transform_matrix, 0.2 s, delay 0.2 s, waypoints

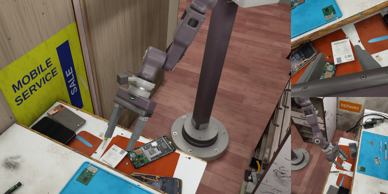R 419 -572 56, 42 -53 -73, -82 -58 -5, 71. Camera 884 -642 663, -69 22 -68, 31 95 0
matrix: 0.399 -0.815 0.420 0.419 -0.619 -0.577 -0.532 -0.572 0.676 -0.048 -0.735 0.056; gripper: 0.071

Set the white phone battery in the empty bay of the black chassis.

matrix: 0.405 -0.810 0.423 0.418 -0.617 -0.584 -0.527 -0.577 0.675 -0.048 -0.737 0.056
